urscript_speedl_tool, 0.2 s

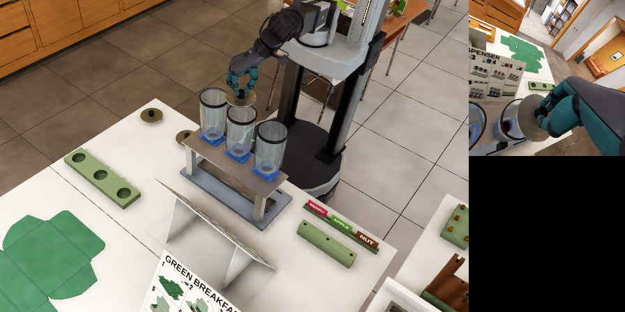R 69 838 1063, 0 100 -1, -98 0 -20, 15, tips 16 31 122, 24 62 123, 5 61 123, -8 29 64, -17 31 56. Base. Camera 2067, 4 73 68, 100 -6 0

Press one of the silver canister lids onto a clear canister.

speedl(in_tool([0.007, -0.001, 0.012, 0.00, -0.01, -0.13]), a=5)
rq_move(254)
set_thumb([0.000, 0.000, 0.000])
set_index([0.000, 0.000, 0.000])
set_middle([0.000, 0.000, 0.000])
set_ring([0.000, 0.000, 0.000])
set_little([0.000, 0.000, 0.000])
set_base([0.000, 0.000, 0.00])
